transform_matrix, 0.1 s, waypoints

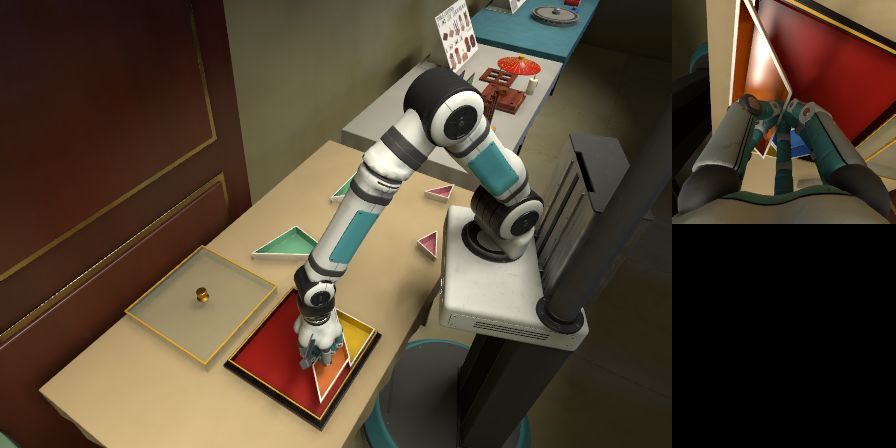R 414 256 870, -4 1 -100, 58 -81 -3, 4, tips 0 -13 146, 9 -2 148, 5 7 147, -5 7 147, -12 -5 145. Base. Camera 285 784 1805, 14 -71 -69, -98 -21 2
matrix: 0.811 0.583 -0.040 0.414 0.584 -0.812 0.011 0.256 -0.026 -0.032 -0.999 0.870; gripper: 0.004; thumb: 0.000 -0.013 0.146; index: 0.009 -0.002 0.148; middle: 0.005 0.007 0.147; ring: -0.005 0.007 0.147; little: -0.012 -0.005 0.145
base: 0.000 0.000 0.000

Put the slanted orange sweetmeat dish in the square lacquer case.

matrix: 0.806 0.590 -0.039 0.414 0.591 -0.807 0.007 0.258 -0.028 -0.029 -0.999 0.869; thumb: 0.000 0.000 0.138; index: -0.014 0.004 0.131; middle: -0.008 -0.011 0.131; ring: 0.008 -0.011 0.131; little: 0.004 0.006 0.134
base: 0.000 0.001 0.000
